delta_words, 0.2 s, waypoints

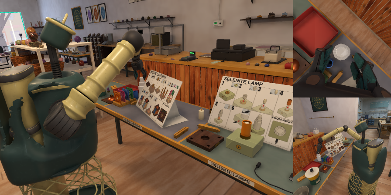R -79 410 1606, 14 93 34, 93 -1 -36, 64. Base. Camera 593, -2 35 94, 100 7 0

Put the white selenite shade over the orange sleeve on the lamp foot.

R right 8 down 20 away 19 tipaway 0 B500500500
